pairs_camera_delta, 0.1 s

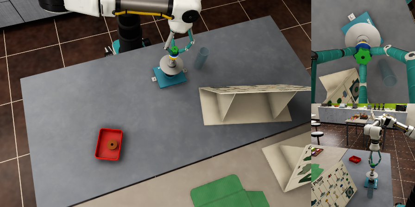R 79 -223 909, -4 37 93, 68 -67 30, 29, tips 0 -22 199, 17 11 199, -18 10 199. Base. Camera 1791, 4 -37 -93

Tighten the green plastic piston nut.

position x=+0 y=+1 z=+1 rotation rx=+1.4 ry=-12.3 rz=-30.6 grip=+17 thumb thumb_x=+0 thumb_y=-9 thumb_z=+0 index index_x=+9 index_y=+5 index_z=+0 middle middle_x=-7 middle_y=+5 middle_z=+0 | base forward=+0 left=+0 turn_left=+0.0
